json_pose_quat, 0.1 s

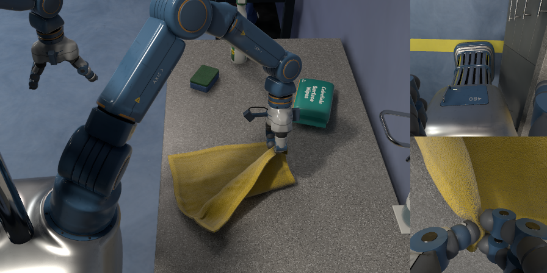R 218 -593 116, -28 1 -96, 96 -5 -28, 0, tips 0 -11 112, 15 11 114, -15 10 114. L 374 -64 260, 0 0 -100, 0 -100 0, 115, tips 0 72 116, 15 -71 117, -15 -71 117. Camera -643 -330 1036, 70 -6 -71, -10 -100 -1
{"right": {"position": [0.218, -0.593, 0.116], "rotation": [0.099, -0.718, -0.682, 0.098], "gripper": 0.000, "thumb": [0.000, -0.011, 0.112], "index": [0.015, 0.011, 0.114], "middle": [-0.015, 0.010, 0.114]}, "left": {"position": [0.374, -0.064, 0.260], "rotation": [0.000, 1.000, 0.000, 0.000], "gripper": 0.115, "thumb": [0.000, 0.072, 0.116], "index": [0.015, -0.071, 0.117], "middle": [-0.015, -0.071, 0.117]}}

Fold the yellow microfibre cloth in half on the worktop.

{"right": {"position": [0.253, -0.593, 0.087], "rotation": [0.118, -0.712, -0.683, 0.116], "thumb": [0.000, -0.008, 0.111], "index": [0.015, 0.009, 0.113], "middle": [-0.015, 0.008, 0.113]}}
